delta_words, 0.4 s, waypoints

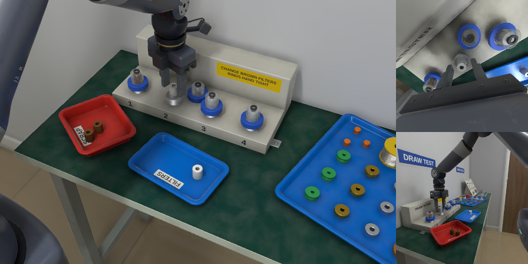R -58 643 789, 0 100 1, 72 0 -70, 44. Base. Camera 722, 0 71 70, 100 0 0

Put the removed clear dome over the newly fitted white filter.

R right 1 up 14 tipaway 0 B500500500
